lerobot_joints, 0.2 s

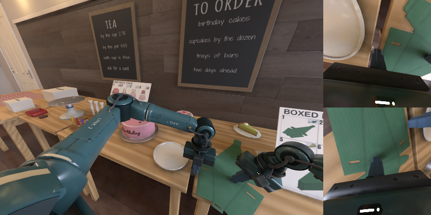R joints 94 34 -102 96 -79 56 -113, 491 -48 16, 8 42 -90, 14 89 43, 0. L joints 99 28 -106 99 -83 79 -102, 449 94 13, -1 2 -100, 15 -99 -2, 0. Torso joints 247. Base. Head 32 23. Camera 107 49 431, 78 49 -39, 53 -85 0
{"right_j1.pos": 94.0, "right_j2.pos": 34.1, "right_j3.pos": -102.3, "right_j4.pos": 96.3, "right_j5.pos": -78.5, "right_j6.pos": 55.6, "right_j7.pos": -112.7, "right_grip.pos": 0, "left_j1.pos": 99.5, "left_j2.pos": 28.1, "left_j3.pos": -105.8, "left_j4.pos": 99.4, "left_j5.pos": -83.2, "left_j6.pos": 78.6, "left_j7.pos": -101.9, "left_grip.pos": 0, "t1.pos": 246.9, "forward.pos": 0.0, "left.pos": 0.0, "turn_left.pos": 0.0, "pan.pos": 31.8, "tilt.pos": 22.9}

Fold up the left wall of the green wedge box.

{"right_j1.pos": 93.6, "right_j2.pos": 33.9, "right_j3.pos": -102.3, "right_j4.pos": 95.9, "right_j5.pos": -78.4, "right_j6.pos": 55.6, "right_j7.pos": -113.5, "right_grip.pos": 0, "left_j1.pos": 99.2, "left_j2.pos": 28.0, "left_j3.pos": -105.9, "left_j4.pos": 99.2, "left_j5.pos": -83.3, "left_j6.pos": 78.5, "left_j7.pos": -102.0, "left_grip.pos": 0, "t1.pos": 246.4, "forward.pos": 0.0, "left.pos": -0.1, "turn_left.pos": 0.0, "pan.pos": 31.8, "tilt.pos": 22.9}
